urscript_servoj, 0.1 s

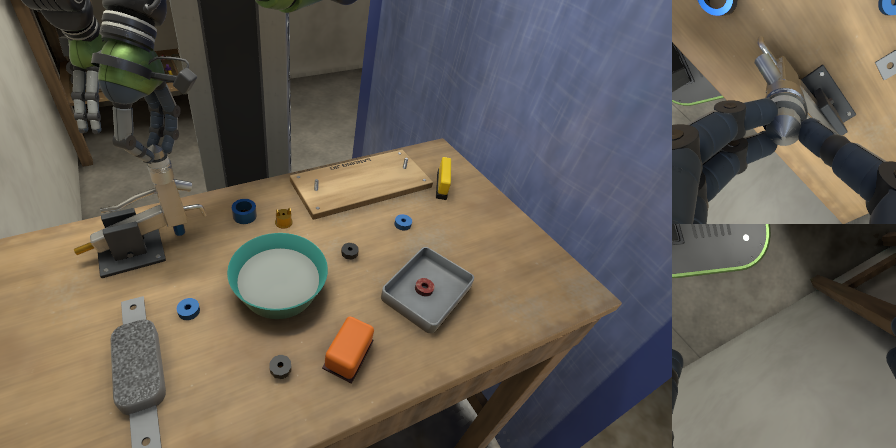R joints 0 -42 122 0 -110 0, 156 -221 106, 18 0 -98, 98 0 18, 126, tips 0 -75 146, 12 74 147, -12 74 147. L joints -44 -4 110 -17 -70 -154, 394 -45 192, -1 1 -100, 94 -33 -2, 12, tips 0 17 144, 12 -13 146, -12 -11 145. Torso joints 816. Camera 923 180 563, -71 6 -70, 3 100 6
servoj([-0.0050, -0.7407, 2.1354, 0.0016, -1.9147, 0.0063]) # right
rq_move(0) # right
set_thumb([0.000, -0.075, 0.146]) # right
set_index([0.012, 0.074, 0.147]) # right
set_middle([-0.012, 0.074, 0.147]) # right
servoj([-0.7749, -0.0758, 1.9172, -0.2932, -1.2212, -2.6921]) # left
rq_move(231) # left
set_thumb([0.000, 0.017, 0.144]) # left
set_index([0.012, -0.013, 0.146]) # left
set_middle([-0.012, -0.011, 0.145]) # left
set_torso([0.816])

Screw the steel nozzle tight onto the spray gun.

servoj([-0.7402, -0.0923, 1.9334, -0.1602, -1.1642, -2.9008]) # left
rq_move(233) # left
set_thumb([0.000, 0.018, 0.144]) # left
set_index([0.012, -0.014, 0.146]) # left
set_middle([-0.012, -0.012, 0.145]) # left
